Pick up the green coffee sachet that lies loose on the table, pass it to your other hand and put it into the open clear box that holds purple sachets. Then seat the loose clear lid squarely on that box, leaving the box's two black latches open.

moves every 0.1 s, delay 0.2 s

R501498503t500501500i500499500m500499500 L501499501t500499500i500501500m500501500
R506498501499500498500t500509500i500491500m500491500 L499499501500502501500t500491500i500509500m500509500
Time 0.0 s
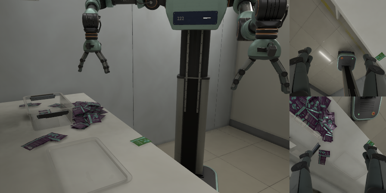C515 R434546537500600500597500475126t500425646i512574647m488574647e431454610 L588543425500600500403500525126t500575645i512426647m488426647e609498502

R514499498497500495500t500512500i500488500m500488500 L496499501499505502500t500488500i500512500m500512500
R524498494495501490500t500511499i500489499m500489499e501514506 L491499502498508504500t500489500i500511500m500511500
R533497491493502486500t500508499i500490499m500490499e502517507 L487499502498512506500t500492500i500511500m500511500
R538496488492502483500t500506500i500489500m500489500e501512506 L485498502498514507500t500494500i500511500m500511500
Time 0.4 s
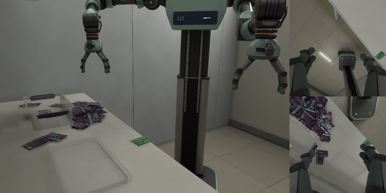C515 R437546536505600498597495474111t500435646i512563647m488563647e431455610 L587543425499600499405499530112t500565646i512436647m488436647e608498502

R537494488491503483500t500506500i500488500m500488500e501505501 L486498502497514506500t500494500i500511500m500511500
R537491486491504483500t500506500i500488500m500488500e501505502 L486499503497514506500t500494500i500511500m500511500
R535488486491504484500t500507500i500488500m500488500e501504502 L485498503497514507500t500493500i500511500m500511500
R533487485491505484500t500508500i500488500m500488500e501505502 L485499504497514507500t500492500i500511500m500511500
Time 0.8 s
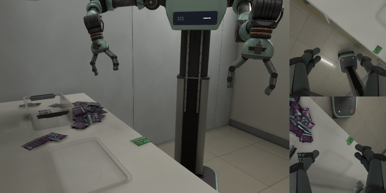C515 R452545530528595486591469473089t500444646i512550647m488550647e432459612 L580543426490599497413492548090t500557646i512449647m488449647e607499503

R531485485491505484500t500509500i500488500m500488500e500502501 L485498504497514507500t500492500i500511500m500511500
R530483484491506484500t500509500i500488500m500488500e500502502 L485499504497515507500t500491500i500511500m500511500
R527481484491507484500t500509500i500488500m500488500e500500500 L484498504497514507500t500491500i500505500m500505500
R524480484491508485500t500509500i500489500m500489500e500500501 L485498505497514507500t500491500i500504500m500504500
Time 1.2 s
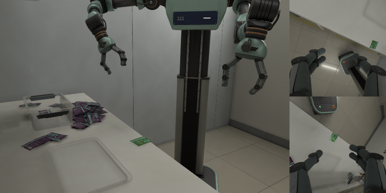C515 R466539522547584472579446472065t500453646i512536647m488536647e432460613 L573543427479598496425486565068t500548646i512462647m488462647e607501504

R522479484491509485500t500512500i500495500m500495500e500499499 L485498506496514507500t500490500
R519478484492509485500t500512500i500496500m500496500e500500500 L486498506496514506500t500497499i500505499m500505499
R516477484492509485500t500512500e499497498 L485498506497514506500t500489498i500511498m500511498
R513477484492510486500t500503499i500495499m500495499e499495498 L486498505497514507500t500496499i500503499m500503499
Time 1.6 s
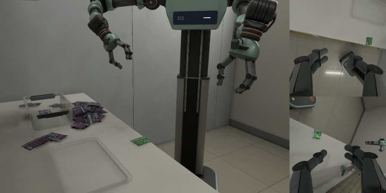C515 R476531514559567456562427472042t500466646i512525647m488525647e432459612 L565542429469595497442484580052t500536646i512467647m488467647e606502506

R510478484493511486500t500510497i500490498m500490498e500500502 L486497506496514507500t500499500i500497500m500497500
R508477485494512486500t500504499i500498499m500498499e500503502 L486498507496514507500t500502501i500494501m500494501
R505478485495513486500t500510498i500495499m500495499e501506503 L485498508496514507500i500496501m500496501
R502479486496514486500t500499501i500505501m500505501e501509504 L485497508496514507500
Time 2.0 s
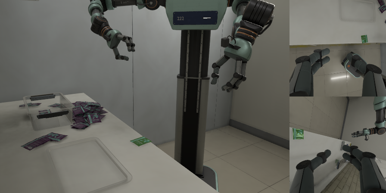C515 R481522506563549440541413472025t500476644i512518645m488518645e432458612 L559542431460592499461484591044t500532645i512471646m488471646e605503506

R499481487497514486500e502513506 L485498509496513507500
R497482487498514487500t500496502e502513506 L485497508496513507500
R495485488498514487500e503514506 L486498509496514507500
R494488489499514488500 L487497509496514507500
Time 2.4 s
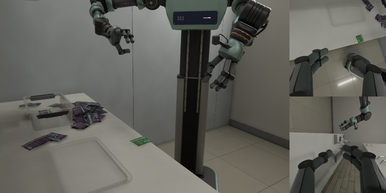C515 R480514499558534426518406471027t500477645i512521646m488521646e432461613 L552541434452588503481486597048t500533646i512468647m488468647e604503507

R492491491501515488500 L486497509496513507500
R491493492503515488500 L486497510496513507500
R490496494504515488500e503509504 L486497511496514508500
R490499495505514488500 L486498511496514508500
